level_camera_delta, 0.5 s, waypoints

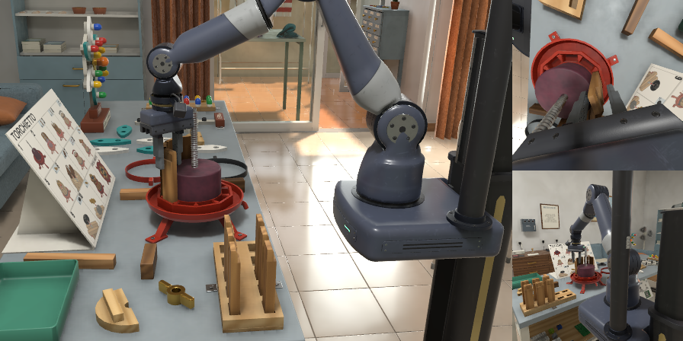R -186 417 1172, 0 100 -1, -72 -1 -69, 36. Base. Camera 587, 1 35 94, 100 -2 0

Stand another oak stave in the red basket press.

R506453492500492500500 B500500500
